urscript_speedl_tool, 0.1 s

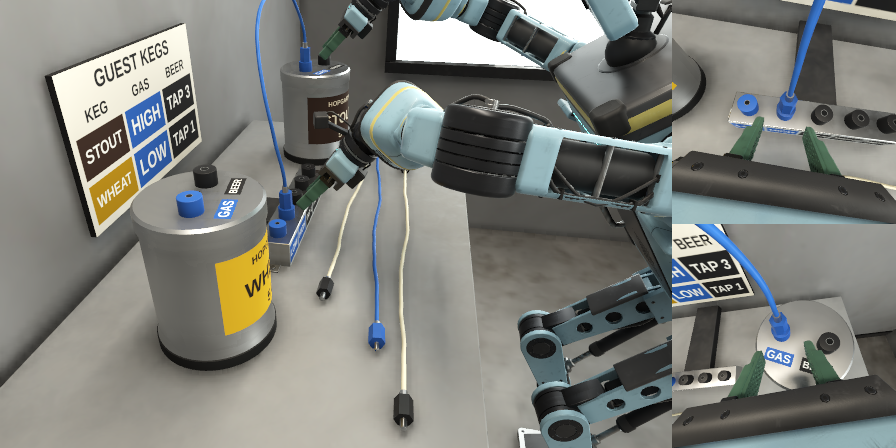R -20 262 1253, -66 75 12, 10 -7 99, 55. L -48 444 848, -65 75 11, 24 6 97, 55. Base. Camera 546, 0 51 86, 100 -1 0

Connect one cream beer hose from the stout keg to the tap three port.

speedl(in_tool([-0.076, 0.020, -0.063, 0.03, -0.30, -0.63]), a=5) # right
rq_move(128) # right
speedl(in_tool([-0.037, -0.014, -0.035, 0.04, -0.37, 0.53]), a=5) # left
rq_move(128) # left
set_base([0.000, 0.000, 0.00])
